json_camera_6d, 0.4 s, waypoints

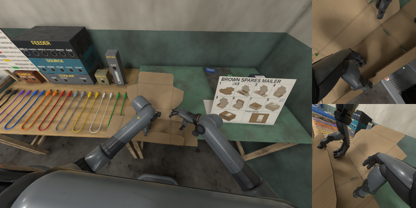R 126 110 693, -33 52 79, -54 -79 29, 81, tips 17 -2 124, 28 95 125, 6 96 124, -17 96 121. L -56 160 688, -7 95 29, -10 28 -95, 58, tips 16 -9 124, 27 -82 124, 6 -84 124, -16 -85 121. Base. Camera 1462, 0 -61 -80
{"right": {"position": [0.126, 0.110, 0.693], "rotation": [-0.772, 0.328, -0.545, -0.542, -0.788, 0.292], "gripper": 0.081, "thumb": [0.017, -0.002, 0.124], "index": [0.028, 0.095, 0.125], "middle": [0.006, 0.096, 0.124], "ring": [-0.017, 0.096, 0.121]}, "left": {"position": [-0.056, 0.160, 0.688], "rotation": [0.992, 0.094, -0.078, -0.102, 0.283, -0.954], "gripper": 0.058, "thumb": [0.016, -0.009, 0.124], "index": [0.027, -0.082, 0.124], "middle": [0.006, -0.084, 0.124], "ring": [-0.016, -0.085, 0.121]}, "base": [0.000, 0.000, 0.000]}

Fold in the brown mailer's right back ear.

{"right": {"position": [0.174, 0.088, 0.695], "rotation": [-0.849, -0.048, -0.525, -0.132, -0.945, 0.300], "gripper": 0.075, "thumb": [0.017, 0.003, 0.124], "index": [0.028, 0.093, 0.125], "middle": [0.006, 0.094, 0.124], "ring": [-0.016, 0.093, 0.121]}, "left": {"position": [-0.061, 0.172, 0.696], "rotation": [0.994, 0.092, -0.065, -0.086, 0.249, -0.965], "gripper": 0.063, "thumb": [0.017, -0.014, 0.123], "index": [0.028, -0.095, 0.124], "middle": [0.006, -0.091, 0.126], "ring": [-0.016, -0.085, 0.121]}, "base": [0.000, 0.000, 0.000]}
